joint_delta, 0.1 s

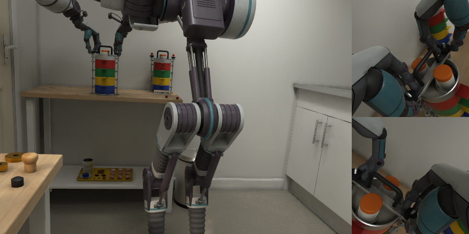R joints 128 9 -100 105 -122 81 -76, 676 223 1037, 5 9 -99, 100 -2 5, 18, tips 15 39 152, 34 75 154, 9 80 155. L joints -29 110 49 102 120 -44 -26, 705 369 1037, -2 -10 -100, -72 69 -5, 21, tips 21 -37 153, 34 -79 155, 8 -79 154. Torso joints 439. Base. Camera -1094 407 1023, 93 -30 -20, -29 -95 7

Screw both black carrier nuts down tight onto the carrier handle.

R500500500500500501501505t502496500i500504500m500504500 L500500500500500500501505t500503500i500497500m500497500 B500500500
